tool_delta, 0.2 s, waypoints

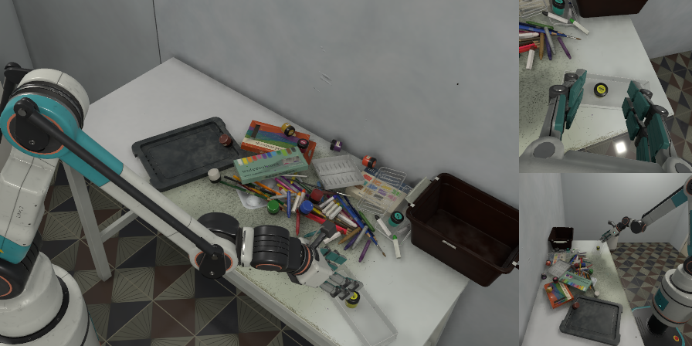R 196 1031 718, 64 72 27, 38 0 -92, 62. Camera 1166, 1 71 71, 100 -2 0

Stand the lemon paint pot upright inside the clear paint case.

done
